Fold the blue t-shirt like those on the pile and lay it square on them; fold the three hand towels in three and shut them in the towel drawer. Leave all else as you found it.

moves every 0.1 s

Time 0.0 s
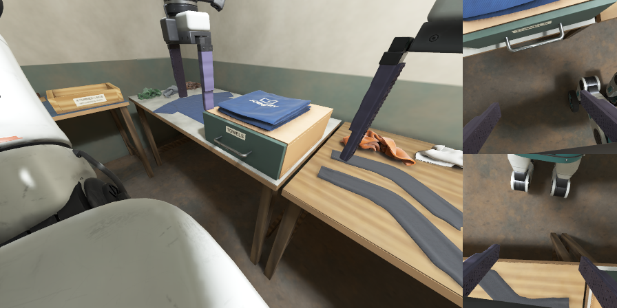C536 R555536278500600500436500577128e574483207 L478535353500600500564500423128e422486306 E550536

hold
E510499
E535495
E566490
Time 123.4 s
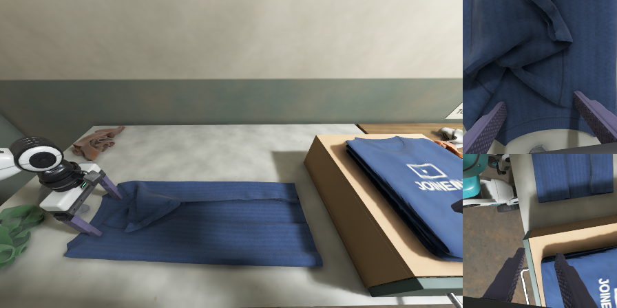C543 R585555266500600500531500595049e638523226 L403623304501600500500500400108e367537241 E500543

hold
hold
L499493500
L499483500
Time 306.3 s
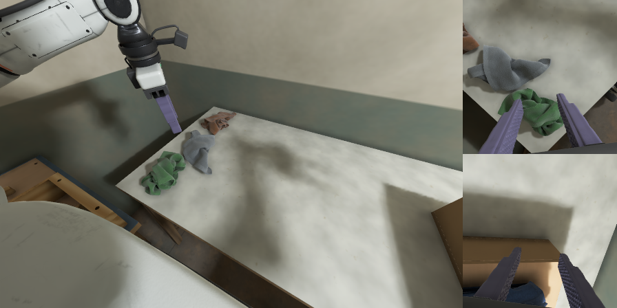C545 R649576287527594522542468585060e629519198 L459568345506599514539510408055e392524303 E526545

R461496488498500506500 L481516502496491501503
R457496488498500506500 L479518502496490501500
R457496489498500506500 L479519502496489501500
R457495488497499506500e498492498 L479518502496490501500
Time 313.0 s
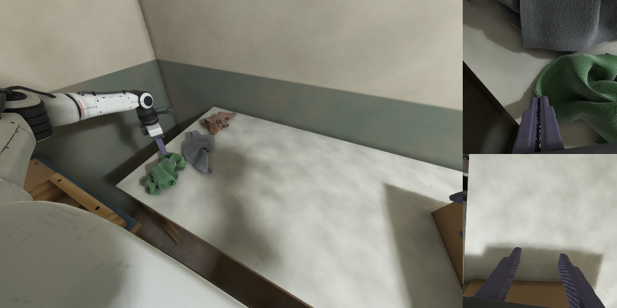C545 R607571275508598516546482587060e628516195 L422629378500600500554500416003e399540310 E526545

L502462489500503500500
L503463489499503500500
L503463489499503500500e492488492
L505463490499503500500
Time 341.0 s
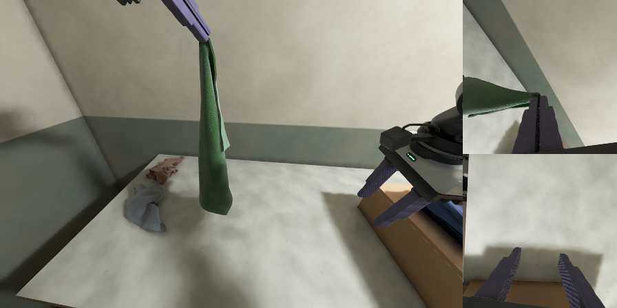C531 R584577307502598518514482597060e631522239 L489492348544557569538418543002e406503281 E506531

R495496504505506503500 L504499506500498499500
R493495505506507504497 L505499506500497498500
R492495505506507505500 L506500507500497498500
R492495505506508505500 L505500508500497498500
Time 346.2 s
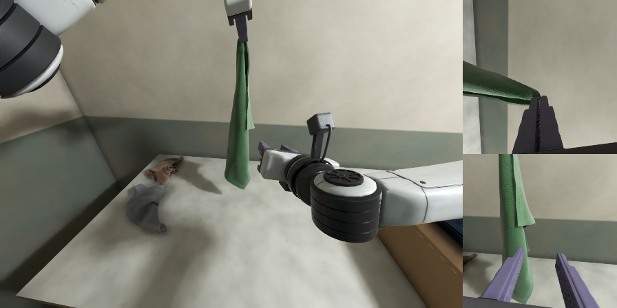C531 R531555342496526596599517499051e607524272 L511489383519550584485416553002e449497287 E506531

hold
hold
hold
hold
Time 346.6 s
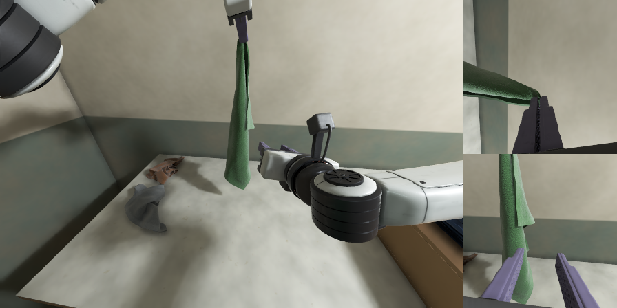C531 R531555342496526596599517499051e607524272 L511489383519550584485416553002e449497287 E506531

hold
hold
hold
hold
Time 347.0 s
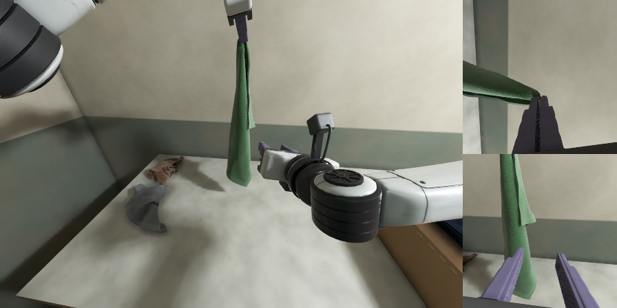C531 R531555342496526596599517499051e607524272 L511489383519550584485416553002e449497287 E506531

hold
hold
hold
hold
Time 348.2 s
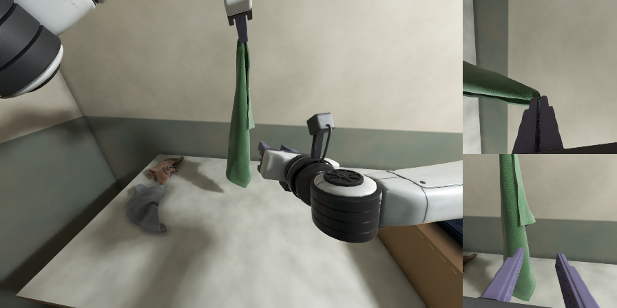C531 R531555342496526596599517499051e607524272 L511489383519550584485416553002e449497287 E506531

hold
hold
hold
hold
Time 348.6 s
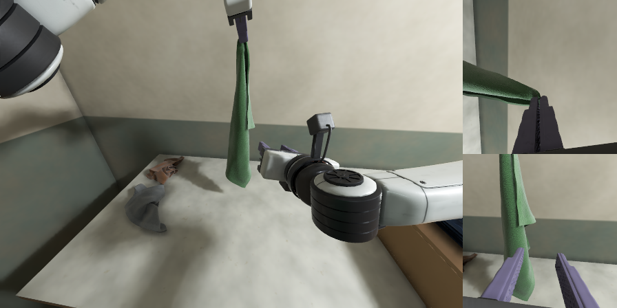C531 R531555342496526596599517499051e607524272 L511489383519550584485416553002e449497287 E506531

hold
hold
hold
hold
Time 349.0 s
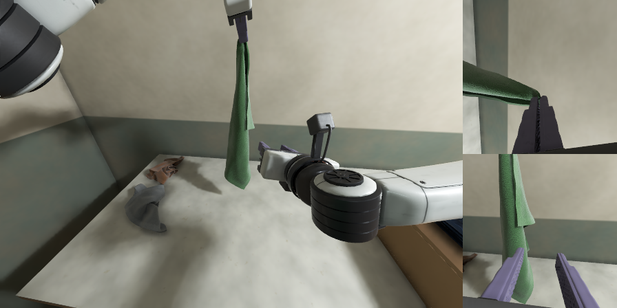C531 R531555342496526596599517499051e607524272 L511489383519550584485416553002e449497287 E506531

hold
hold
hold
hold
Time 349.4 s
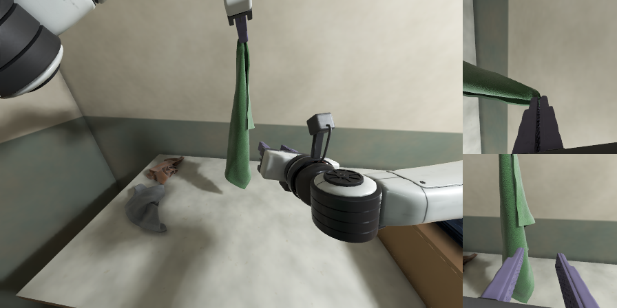C531 R531555342496526596599517499051e607524272 L511489383519550584485416553002e449497287 E506531

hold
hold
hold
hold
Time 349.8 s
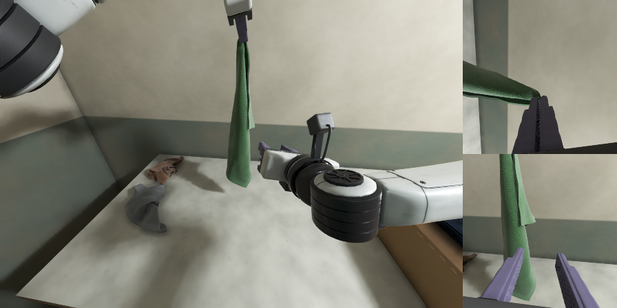C531 R531555342496526596599517499051e607524272 L511489383519550584485416553002e449497287 E506531

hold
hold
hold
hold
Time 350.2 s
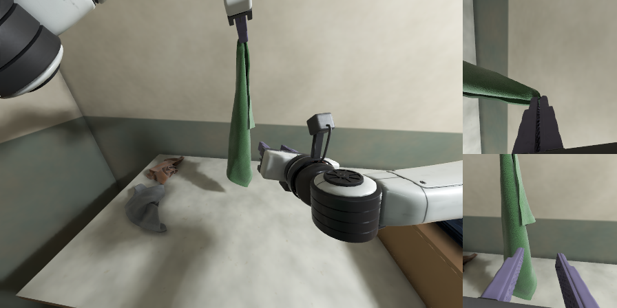C531 R531555342496526596599517499051e607524272 L511489383519550584485416553002e449497287 E506531

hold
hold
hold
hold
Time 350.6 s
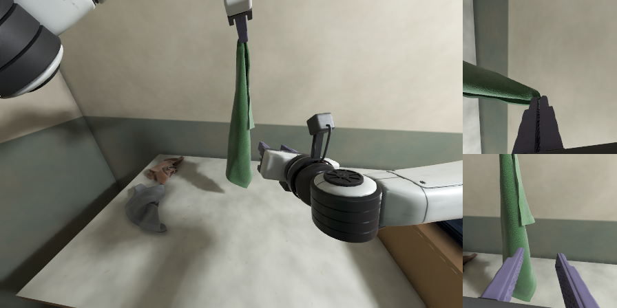C531 R531555342496526596599517499051e607524272 L511489383519550584485416553002e449497287 E506531

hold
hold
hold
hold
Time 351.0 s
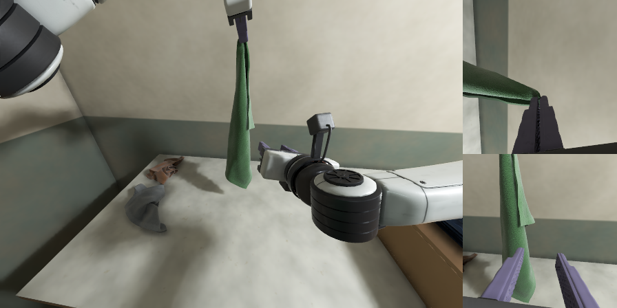C531 R531555342496526596599517499051e607524272 L511489383519550584485416553002e449497287 E506531

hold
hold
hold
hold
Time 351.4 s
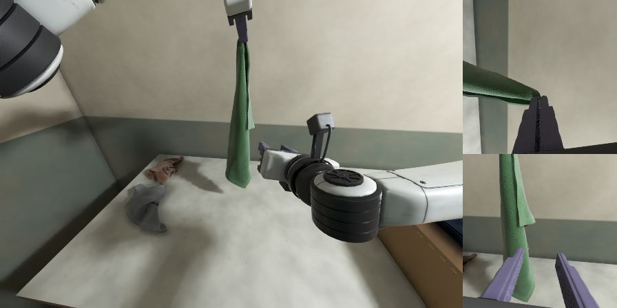C531 R531555342496526596599517499051e607524272 L511489383519550584485416553002e449497287 E506531

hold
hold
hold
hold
R493499502501503499497e485495509
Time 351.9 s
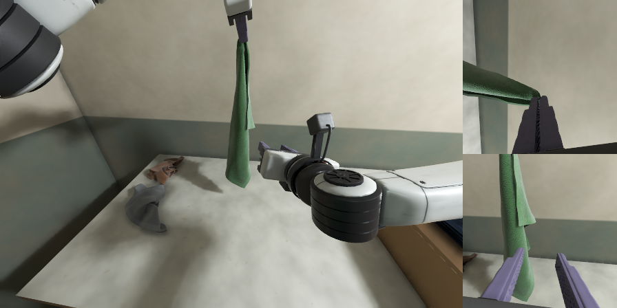C531 R531555342496526596599517499051e607524272 L511489383519550584485416553002e449497287 E506531

R485497504502506497500e469493519
R478496506504509496500e453489524
R474495508505511495494e441482522
R476495511505512495500e438478515
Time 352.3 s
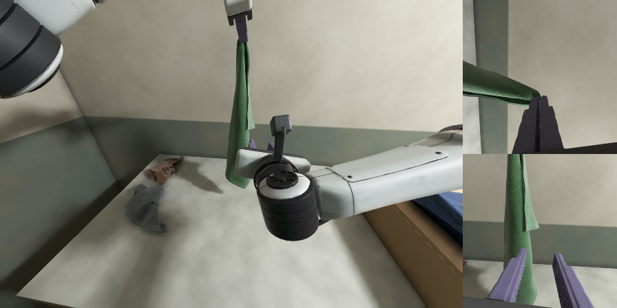C531 R522553345510521597599511488042e588519281 L511490383519550584485416553002e449497287 E506531

R479495512504512495497e441482508
R483496513504512494500e446487504 L500500500
R487497514504512494497e450491501
R491497514505512495500e455494498
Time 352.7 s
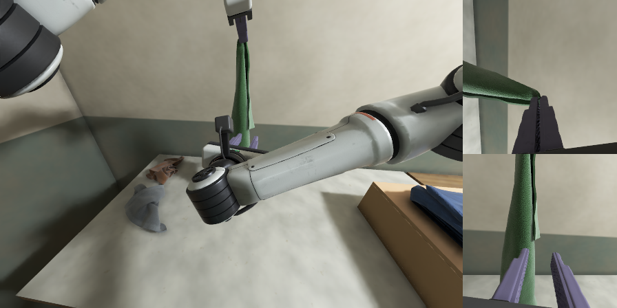C531 R514551351530513595595504470036e563513284 L511490383519550584485416553002e449497287 E506531

R494498514505511495500e459498497
R497498515504510495500e467504498
R500499516503509496500
R504500518502505498500
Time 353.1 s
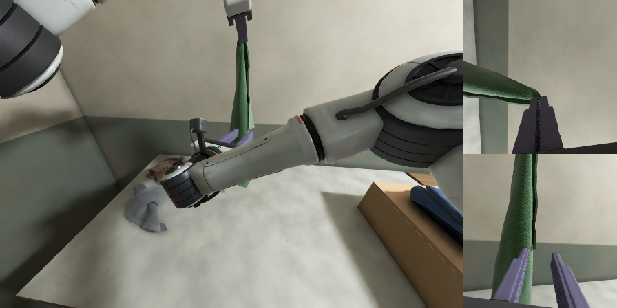C531 R512551357546504589589500454036e547514283 L511490383519550584485416553002e449497287 E506531

R508500520501501500497
R510500518
R509500513
R505500507
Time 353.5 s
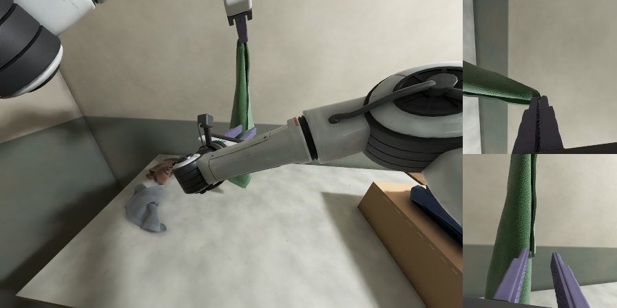C531 R516551365547503588588500453036e549516284 L511490383519550584485416553002e449497287 E506531

hold
hold
hold
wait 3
R500500501
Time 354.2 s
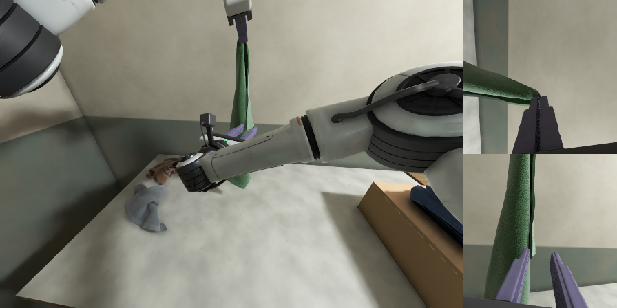C531 R517551365546503588589500453033e550516284 L511490383519550584485416553002e449497287 E506531

R501500503
R502500505
R504500507
R504500507
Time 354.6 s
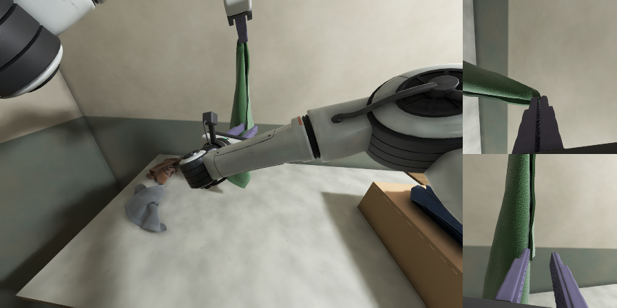C531 R518550368547503588588500453033e550516284 L511490383519550584485416553002e449497287 E506531

R503500506
R503500506
R504500507
R504501507
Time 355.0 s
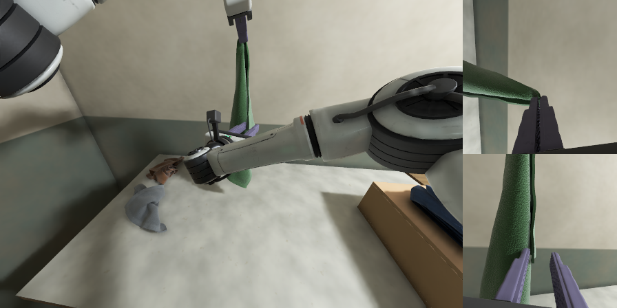C531 R519550371547503588588500453033e551517285 L511490383519550584485416553002e449497287 E506531

R504500507
R504500507
R504500506
R504500506
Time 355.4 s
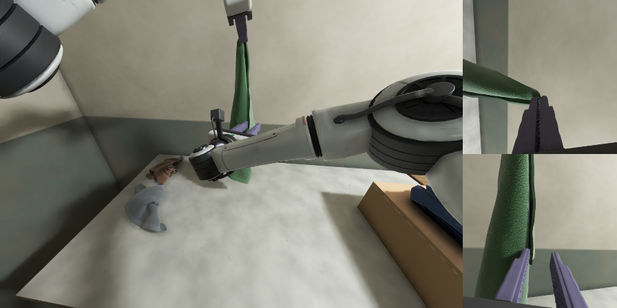C531 R521551374547503588588500453033e552517285 L511490383519550584485416553002e449497287 E506531

R504499506
R503500505
R502500504
hold
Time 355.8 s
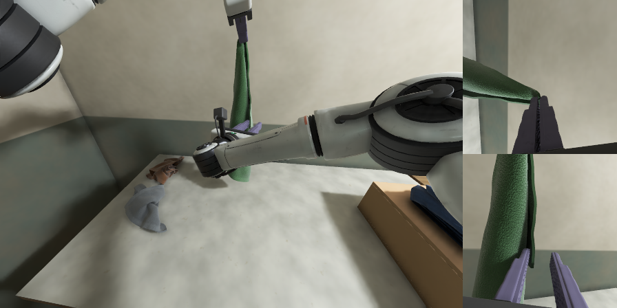C531 R522550376547503588588500453033e553518285 L511490383519550584485416553002e449497287 E506531

hold
hold
hold
hold
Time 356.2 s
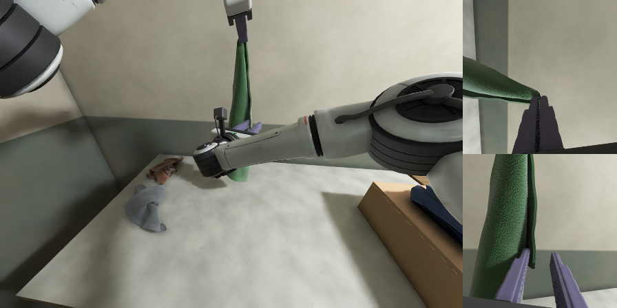C531 R522551376546503588589500453033e553518285 L511490383519550584485416553002e449497287 E506531

hold
hold
hold
hold
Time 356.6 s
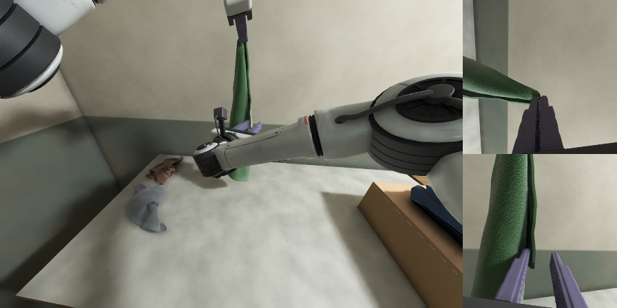C531 R522551376546503588589500453033e553518285 L511490383519550584485416553002e449497287 E506531

hold
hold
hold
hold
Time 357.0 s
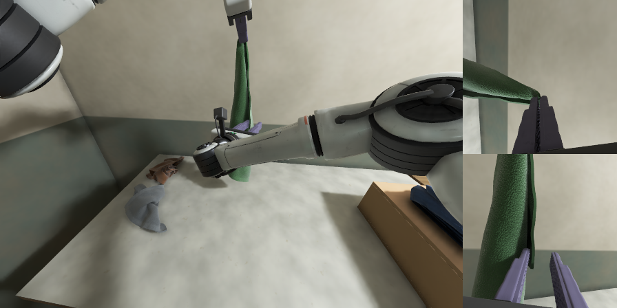C531 R522551376546503588589500453033e553518285 L511490383519550584485416553002e449497287 E506531

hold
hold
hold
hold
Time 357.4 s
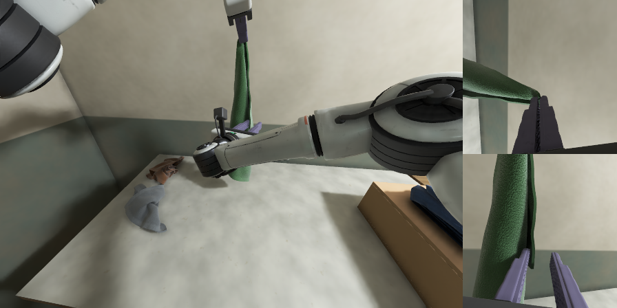C531 R522551376546503588589500453033e553518285 L511490383519550584485416553002e449497287 E506531

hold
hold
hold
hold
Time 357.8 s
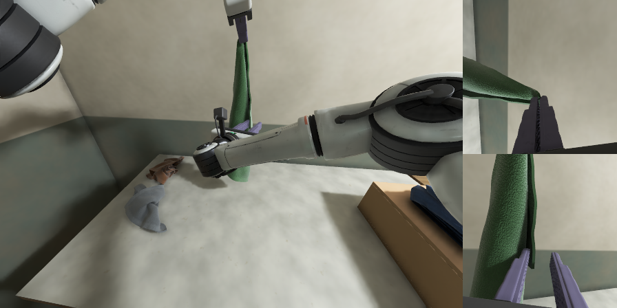C531 R522551376546503588589500453033e553518285 L511490383519550584485416553002e449497287 E506531

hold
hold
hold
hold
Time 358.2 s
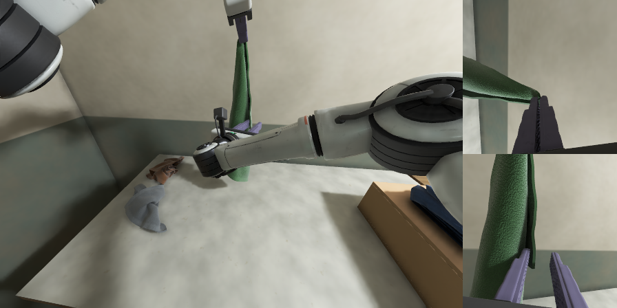C531 R522551376546503588589500453033e553518285 L511490383519550584485416553002e449497287 E506531

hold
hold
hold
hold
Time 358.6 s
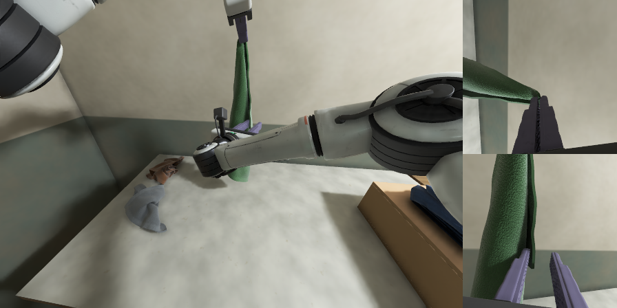C531 R522551376546503588589500453033e553518285 L511490383519550584485416553002e449497287 E506531

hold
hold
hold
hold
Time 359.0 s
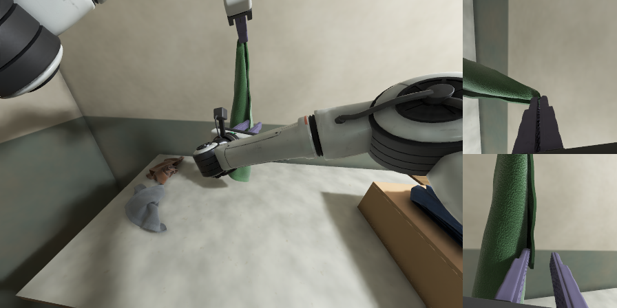C531 R522551376546503588589500453033e553518285 L511490383519550584485416553002e449497287 E506531

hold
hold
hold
R501500501
R502500503
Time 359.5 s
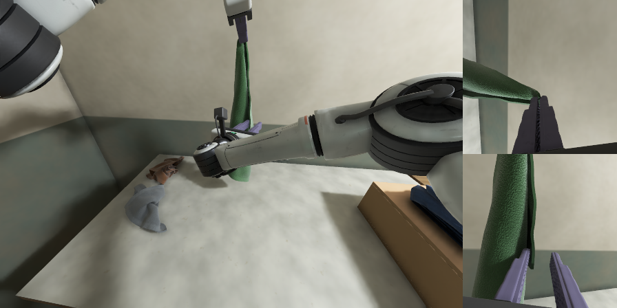C531 R523550376546503588589500453033e553518285 L511490383519550584485416553002e449497287 E506531

R502500504
R501500504
R501500503
R502500503
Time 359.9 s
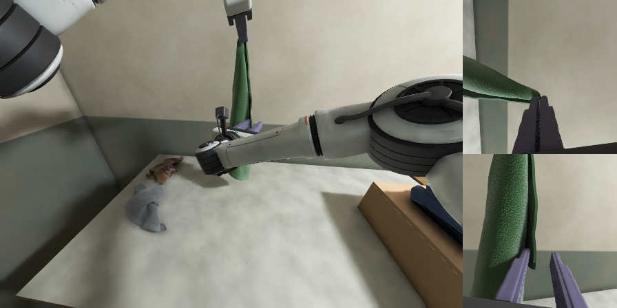C531 R523550378546503588589500453033e553518286 L511490383519550584485416553002e449497287 E506531

hold
hold
hold
hold
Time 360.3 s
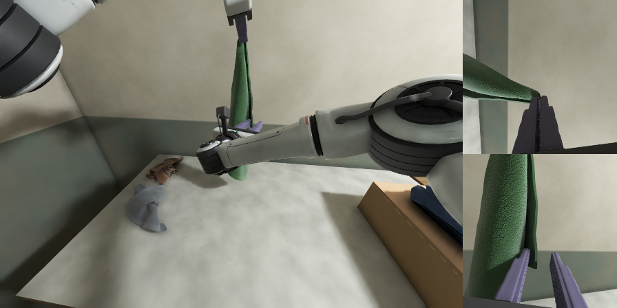C531 R524551378546503588589500453033e553518286 L511490383519550584485416553002e449497287 E506531

hold
hold
R499500501500500500492
R498500501500500500484
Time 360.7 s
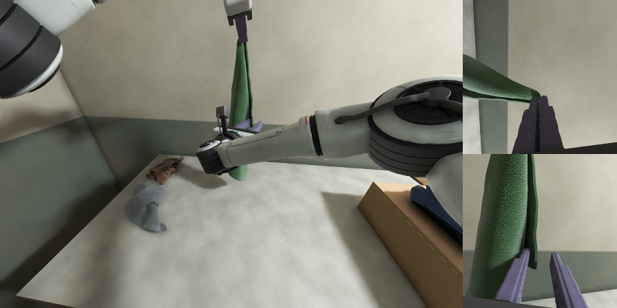C531 R523550378547503588588501453033e553519286 L511490383519550584485416553002e449497287 E506531

R497500501
R497500501500500500476
R497500501
R497500501500500500495
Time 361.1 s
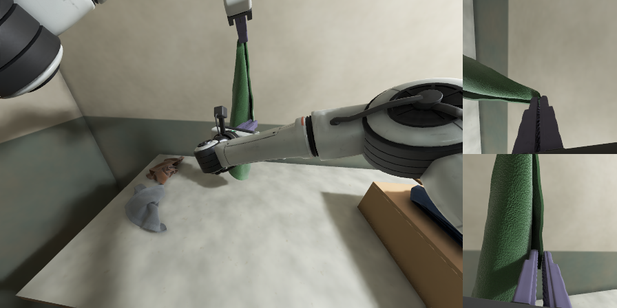C531 R522550379547503588588500453003e552519286 L511490383519550584485416553002e449497287 E506531

R497500501
R498500501
R499500501
hold
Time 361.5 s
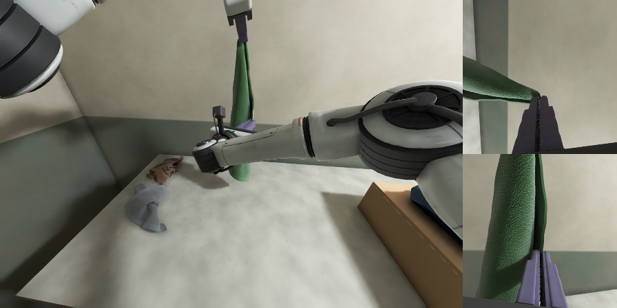C531 R521551379547504588588500453003e551520286 L511490383519550584485416553002e449497287 E506531

hold
hold
hold
hold
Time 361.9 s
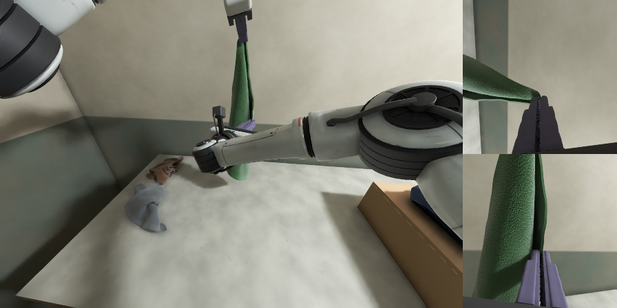C531 R521551379547504588588500453003e551520286 L511490383519550584485416553002e449497287 E506531

hold
hold
hold
hold
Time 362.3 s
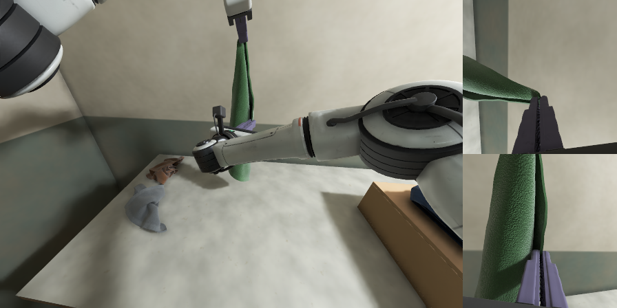C531 R521551379547503588588500453003e551520286 L511490383519550584485416553002e449497287 E506531

hold
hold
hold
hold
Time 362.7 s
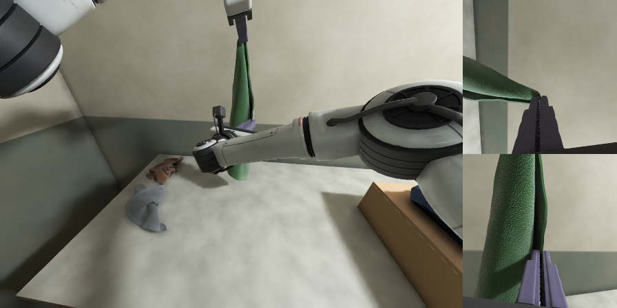C531 R521550379547503588588500453003e551520286 L511490383519550584485416553002e449497287 E506531

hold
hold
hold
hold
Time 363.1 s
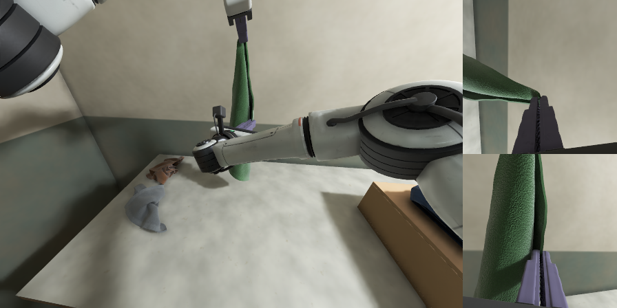C531 R521550379547503588588500453003e551520286 L511490383519550584485416553002e449497287 E506531

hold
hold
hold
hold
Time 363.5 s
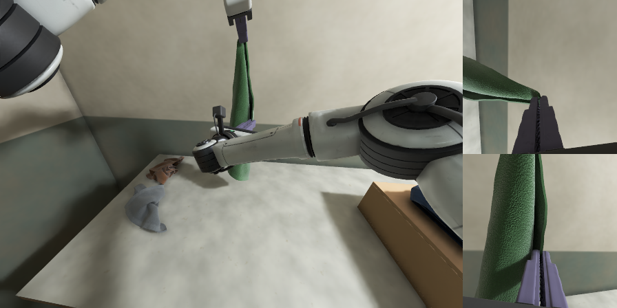C531 R521550379547503588588500453003e551520286 L511490383519550584485416553002e449497287 E506531

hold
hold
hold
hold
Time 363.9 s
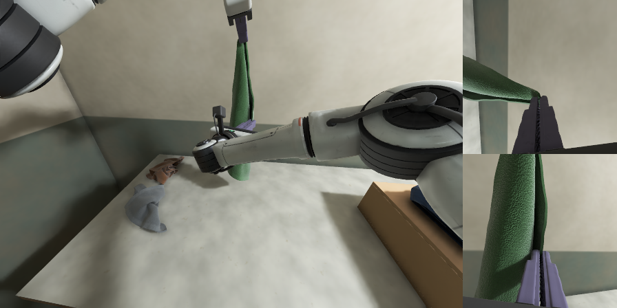C531 R521550379547503588588500453003e551520286 L511490383519550584485416553002e449497287 E506531

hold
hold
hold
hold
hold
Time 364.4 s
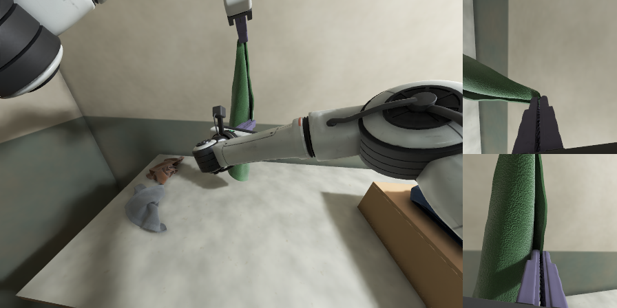C531 R521550379547503588588500453003e551520286 L511490383519550584485416553002e449497287 E506531

R502499500498499497500 L499500500500501500500
R505498499496497495500 L497500500501502501500
R508497499494496493500 L495500500501503501500
R510496499493495491500 L494500501501504501500
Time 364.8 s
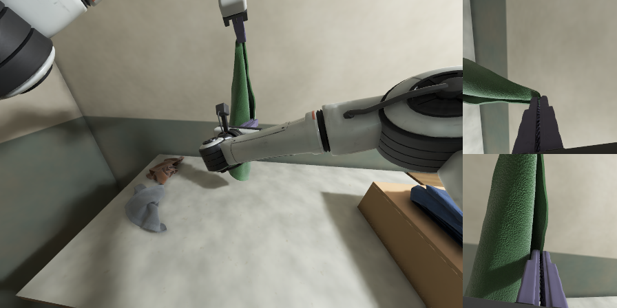C531 R524549379543506590590490458003e555516285 L509489383521549584488416552002e446498288 E506531

R511495499492495490500 L493500501500505501500
R511494499492495489500 L493501501500505501500
R511494499492495489500e514482492 L493501501501504501500
R510493500491495490500 L494501501501504502500
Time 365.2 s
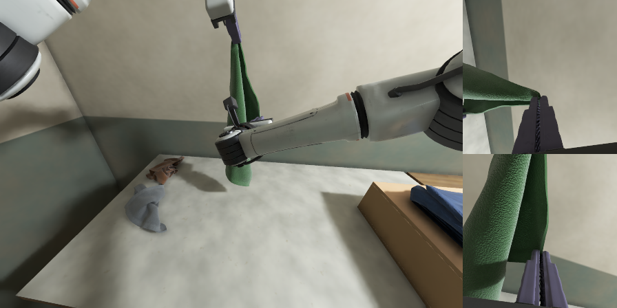C531 R529547379537510593590470468003e562509282 L506490383526549583494415552002e440499289 E506531

R510492500491495490500 L494501500501505502500
R511492500492495490500 L494501500501505501500
R510492500492495490500 L494501501501504501500
R509492500492495490500 L494501501501504501500
